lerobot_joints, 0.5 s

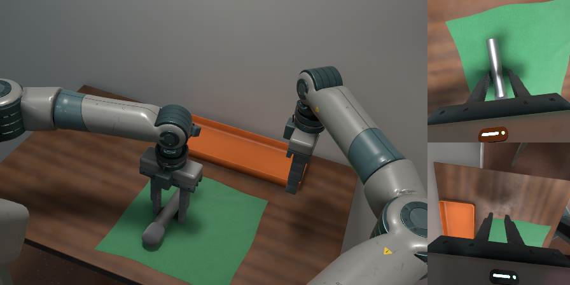R joints 100 37 -92 77 -84 96 -46, 708 -282 128, 0 0 -100, -100 6 0, 34. L joints 89 12 -91 90 89 -88 74, 604 -27 19, 0 0 -100, -6 -100 0, 54. Torso joints 580. Camera -109 -301 909, 73 19 -66, 32 -94 8
{"right_j1.pos": 99.5, "right_j2.pos": 37.0, "right_j3.pos": -91.6, "right_j4.pos": 77.0, "right_j5.pos": -83.8, "right_j6.pos": 95.8, "right_j7.pos": -46.2, "right_grip.pos": 26, "left_j1.pos": 89.4, "left_j2.pos": 12.0, "left_j3.pos": -91.3, "left_j4.pos": 89.8, "left_j5.pos": 89.2, "left_j6.pos": -88.5, "left_j7.pos": 74.2, "left_grip.pos": 42, "t1.pos": 579.5}

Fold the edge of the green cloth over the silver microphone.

{"right_j1.pos": 99.5, "right_j2.pos": 37.0, "right_j3.pos": -91.6, "right_j4.pos": 76.9, "right_j5.pos": -83.8, "right_j6.pos": 95.9, "right_j7.pos": -46.2, "right_grip.pos": 26, "left_j1.pos": 104.4, "left_j2.pos": 10.4, "left_j3.pos": -107.5, "left_j4.pos": 90.4, "left_j5.pos": 104.1, "left_j6.pos": -75.5, "left_j7.pos": 73.7, "left_grip.pos": 42, "t1.pos": 579.7}
